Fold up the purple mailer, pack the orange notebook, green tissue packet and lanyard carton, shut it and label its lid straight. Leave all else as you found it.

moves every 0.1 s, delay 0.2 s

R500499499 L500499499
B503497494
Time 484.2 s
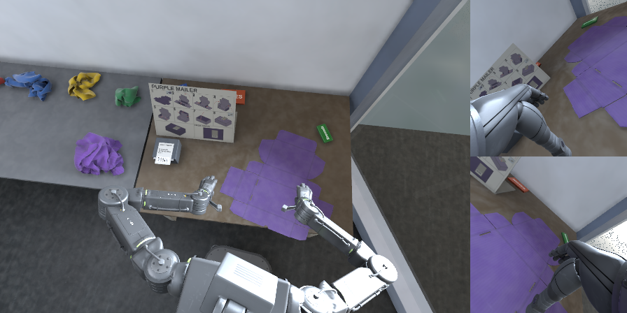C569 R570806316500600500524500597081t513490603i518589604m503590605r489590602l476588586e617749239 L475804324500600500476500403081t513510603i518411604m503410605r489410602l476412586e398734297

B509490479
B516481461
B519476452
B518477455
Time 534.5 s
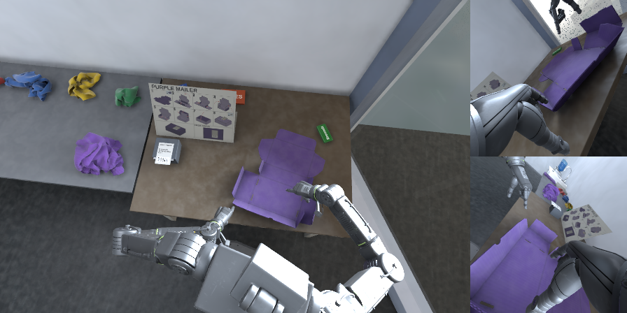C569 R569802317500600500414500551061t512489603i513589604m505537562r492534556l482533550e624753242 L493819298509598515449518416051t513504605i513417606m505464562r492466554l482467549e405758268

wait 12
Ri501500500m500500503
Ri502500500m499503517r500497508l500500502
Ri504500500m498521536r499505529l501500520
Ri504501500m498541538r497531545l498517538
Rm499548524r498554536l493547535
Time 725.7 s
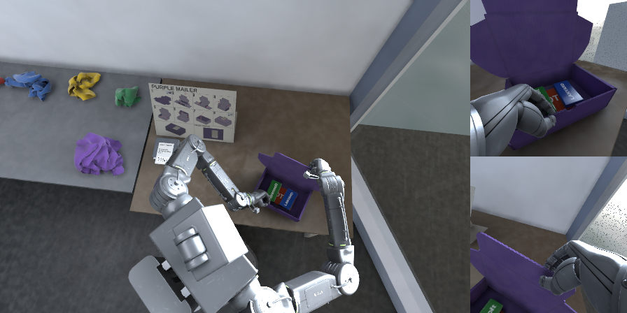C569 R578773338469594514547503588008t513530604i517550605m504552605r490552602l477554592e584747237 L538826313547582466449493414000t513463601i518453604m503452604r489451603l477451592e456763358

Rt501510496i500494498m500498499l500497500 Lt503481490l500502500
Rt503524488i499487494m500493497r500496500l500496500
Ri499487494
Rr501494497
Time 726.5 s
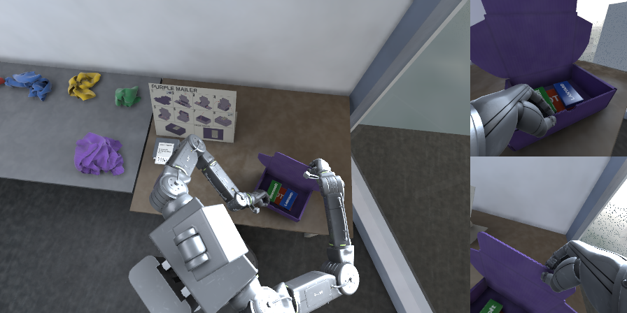C569 R578773338469594514546503589000t513537602i518547604m503547604r490547602l477547592e584747237 L538826313547581466449493414000t513464602i515454604m503453604r490453602l477454592e456763358

hold
Lt503479489i502514494m501506498
hold
R498498499
Li495512495l500501500
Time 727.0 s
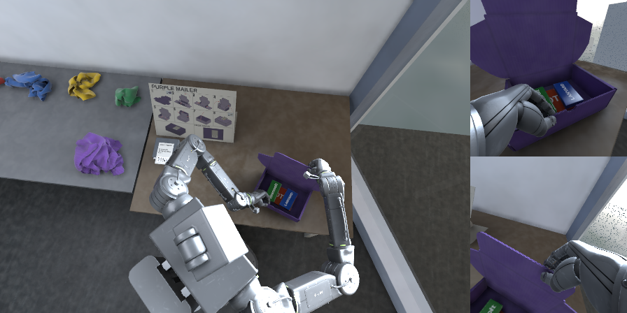C569 R578773338469594514546503589000t514536602i520546604m503547604r489546602l477546592e584747237 L538826313547581466449493414000t513464602i517454604m503453604r490452602l477454592e456763358

hold
R499499499
Li499514493r500501500l501501500
Rr501494498l501499500
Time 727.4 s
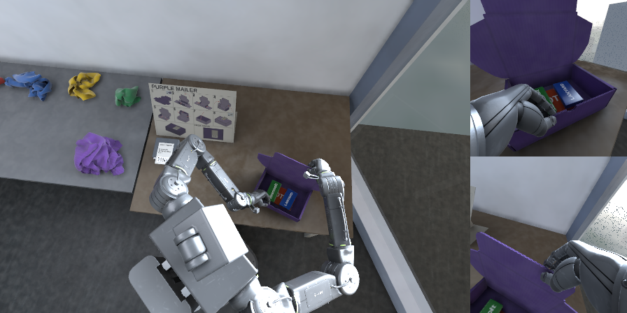C569 R578773338469594514546503589000t514536602i520546604m503547604r489546603l477546592e584747237 L538826313547581466449493414000t513464602i517454605m503453604r490453602l477454592e456763358

hold
R499499498501500500500
R497499495506500497500
R495500491513500493500
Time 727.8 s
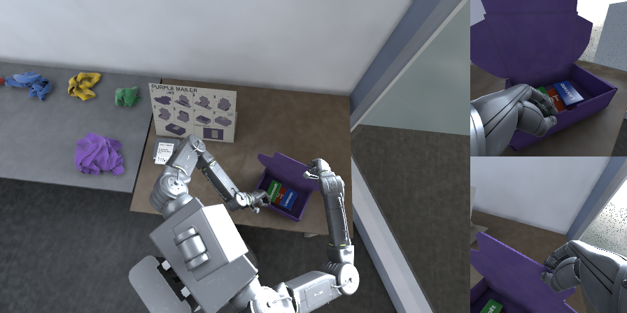C569 R578773338469594514546503589000t514536603i520546604m503547604r489546603l477546592e584747237 L538826313547582466449493414000t513464602i522455604m503453604r490453602l477454592e456763358

R494500488519500490500
R492501486522500489500 Lt503478488
R492501486523500489500t502522489i497486494r501494497
R492501486523500489500 Li494514493l501501500
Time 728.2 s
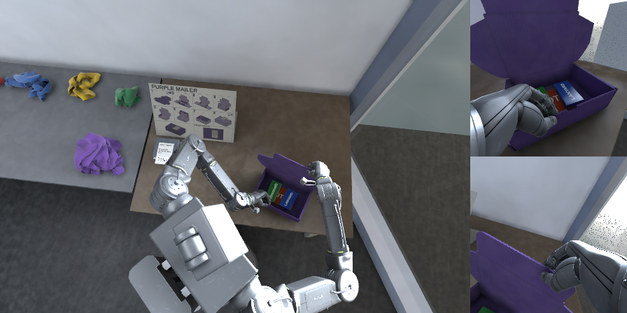C569 R577773336476593526546488588000t514536602i520546604m503546604r489545603l477546592e584749232 L538826313547582466449493414000t513464602i522455604m503454604r490453602l477454592e456763358

R492502487523500488500t501521489i497485492m501495497
R492502487524500488500
R492503489524500488500i496483491l501499499 L500500499500500500500t503477487i492515492
R494505490524500488500
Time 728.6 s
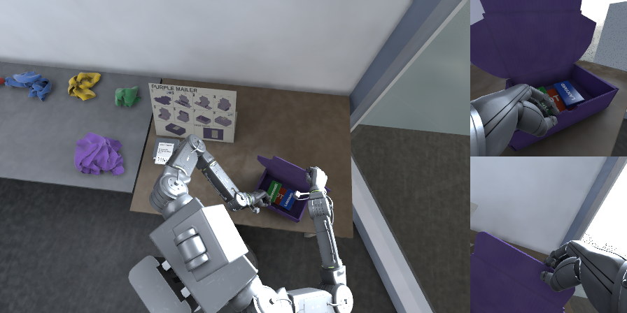C569 R576774334485588545543465583000t514537602i521547605m503546604r489545602l478546592e581757220 L538826313547582466449493414000t514465602i524455604m504454604r490453602l478454592e456763358

R495506492524500488500
R496508494523500488500t502520490i501485494l501499500 L499500500
R497511496523500488500
R498515498523500488500
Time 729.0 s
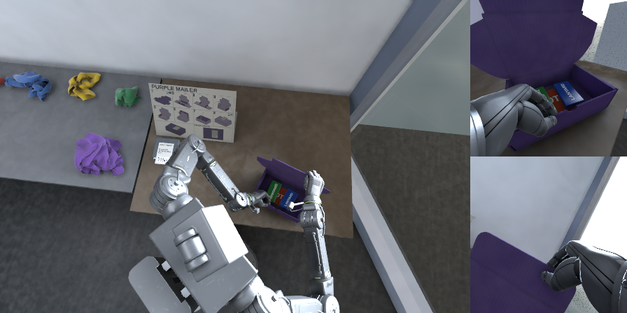C569 R574774331497573568536437569000t513537602i515548605m504547604r489544602l477547592e573766212 L538826313547582466449493414000t513464602i520454604m503454604r490453602l478454592e456763358

R498520500523501488500t500519490i497481491r501496498
R499524502523501488500
R500529504523501488500
R502532505523501489500t499516492i500481491m500493497
